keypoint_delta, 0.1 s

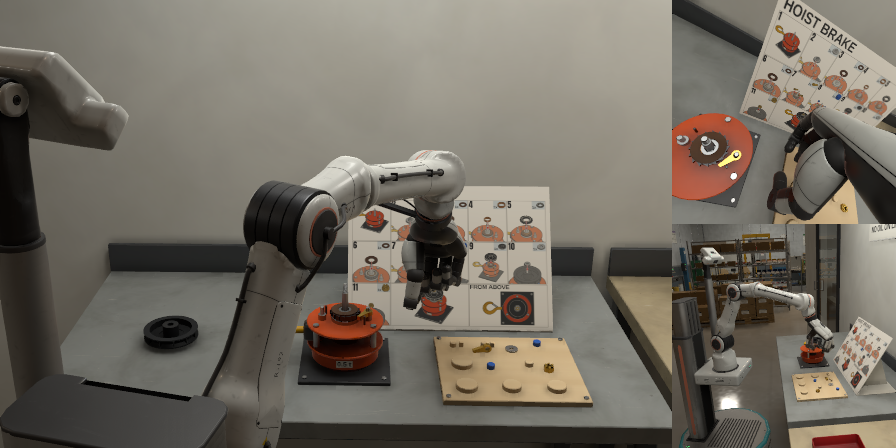R 144 713 1414, -13 96 -23, 25 26 93, 23, tips 24 36 155, 24 97 156, 9 62 105, -14 57 94, -30 55 85. Base. Camera 1648, 0 36 93, 100 0 0

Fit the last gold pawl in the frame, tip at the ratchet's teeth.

R517505500493501508502499495t500500500i500500500m500500500r500500500l500500500 B500500500
